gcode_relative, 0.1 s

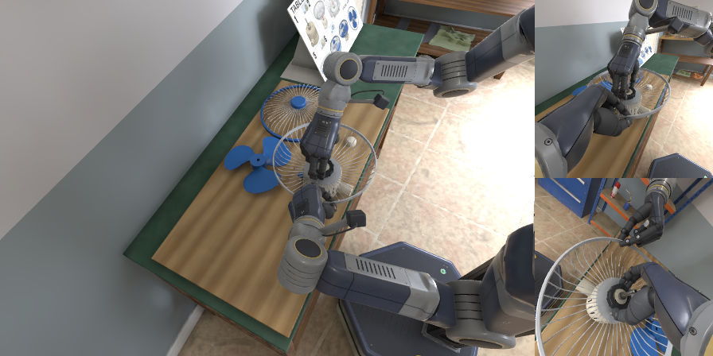R 416 -15 121, 0 0 -100, -2 100 0, 49, tips 14 15 124, 24 78 126, 6 79 125, -9 40 61, -21 40 55. L 356 94 148, -27 -54 -80, -76 63 -17, 0, tips 17 -40 124, 19 -52 125, 7 -45 63, -10 -43 56, -22 -41 51. Base. Camera 270 417 757, 34 -44 -83, -87 -48 -10

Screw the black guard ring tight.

T1 G91 G1 X-0.8 Y0.1 Z0.0 A0.0 B0.0 C-11.5 S33.7
